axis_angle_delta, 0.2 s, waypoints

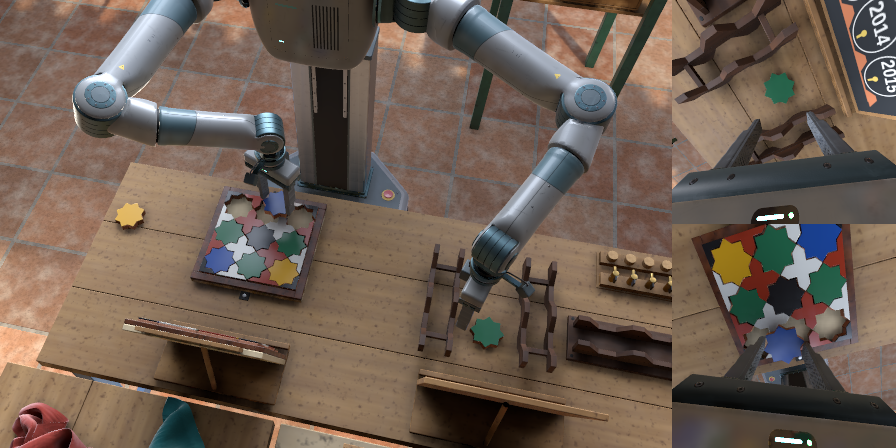R 405 -22 81, 0 0 -100, -38 -92 0, 69. L 596 477 99, -1 -1 -100, 95 -30 0, 85. Base. Camera 1257 333 1429, -51 -12 -85, -22 97 -1

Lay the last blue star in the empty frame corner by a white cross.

right position: 0.2 4.0 -0.3; rotation: 0.65 -0.24 0.72 0.6; gripper: 5.9
left position: 1.2 5.0 -2.2; rotation: 0.07 -0.04 -1.00 5.0
base: 0.0 0.0 0.0
